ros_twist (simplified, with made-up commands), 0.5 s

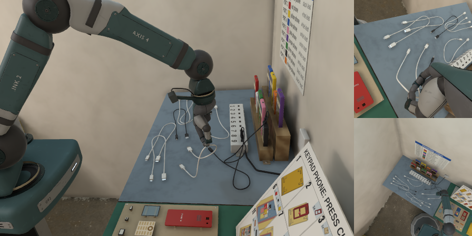R 536 184 152, 26 -54 -80, -22 77 -59, 0, tips 18 38 107, 20 50 107, 6 45 63. Base. Camera 601 -485 606, -19 87 -46, 98 16 -11

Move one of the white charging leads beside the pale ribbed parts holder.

twist: {linear: {x: 0.032, y: -0.082, z: -0.153}, angular: {x: 0.00, y: 0.00, z: -0.17}}
gripper: {position: 0.000}
thumb: {thumb_x: 0.000, thumb_y: 0.000, thumb_z: 0.000}
index: {index_x: 0.000, index_y: 0.000, index_z: 0.000}
middle: {middle_x: 0.000, middle_y: 0.000, middle_z: 0.000}
cmd_vel: {linear: {x: 0.000, y: 0.000}, angular: {z: 0.000}}
